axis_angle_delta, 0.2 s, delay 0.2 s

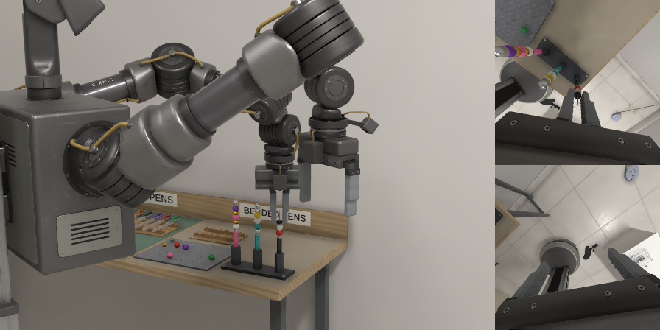R 428 -347 278, 0 0 -100, 0 -100 0, 110. L 593 -1 138, 0 0 -100, 80 -60 0, 14. Camera -478 -1349 640, 58 79 -21, 81 -59 -1

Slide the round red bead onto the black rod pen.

right position: 0.0 0.0 0.0
left position: 0.0 0.1 0.8; rotation: -0.19 -0.97 0.17 0.1; gripper: 2.8
